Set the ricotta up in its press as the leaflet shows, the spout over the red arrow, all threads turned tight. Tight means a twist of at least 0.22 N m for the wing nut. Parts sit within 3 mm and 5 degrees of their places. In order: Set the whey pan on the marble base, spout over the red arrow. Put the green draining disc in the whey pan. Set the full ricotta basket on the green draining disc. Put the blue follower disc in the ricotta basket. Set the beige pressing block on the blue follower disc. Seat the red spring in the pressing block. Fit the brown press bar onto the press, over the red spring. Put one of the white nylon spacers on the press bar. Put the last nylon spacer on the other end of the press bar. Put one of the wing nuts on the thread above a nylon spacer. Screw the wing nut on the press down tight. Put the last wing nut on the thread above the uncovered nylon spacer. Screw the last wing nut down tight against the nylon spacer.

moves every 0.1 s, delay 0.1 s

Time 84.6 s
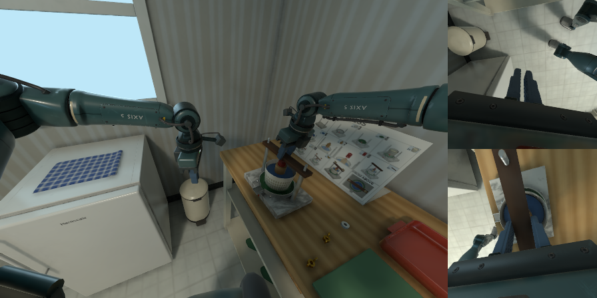C534 R558590364492598519592499540034e592518287 L477593336500600501498501400008e408521309 E510534

hold
hold
hold
hold
R500487500
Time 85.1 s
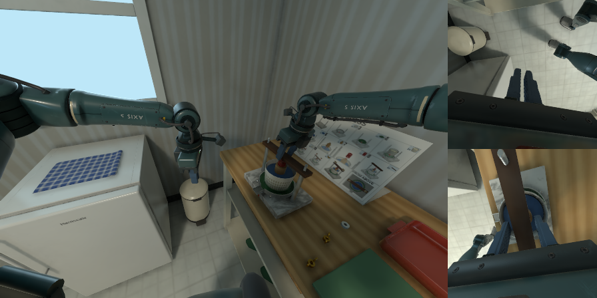C534 R558590364492598519592499540044e592518287 L477593336500600500498500400008e408521309 E510534

R502476498499501500500
R511475490498506501500
R522484481497512501497
R534496473496519502500
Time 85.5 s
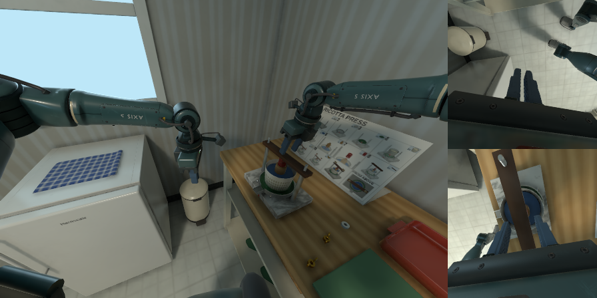C534 R562581360493598518595501532041e596513283 L477593336500600500498500400008e408521309 E510534

R539504469495524502500e533501475
R541509468494526502500e535509475
R541511468494526502500e533511474
R541512467494526502500e529509473
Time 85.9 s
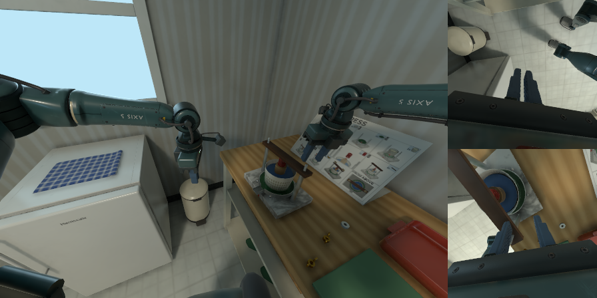C534 R579584347495599512600505496041e610515272 L477593336500600500498500400008e408521309 E510534

R541512467494526501500e529514471
R540511467495526500500e526514472
R540514468495526500500e525518471
R538519470495527500500e521517473
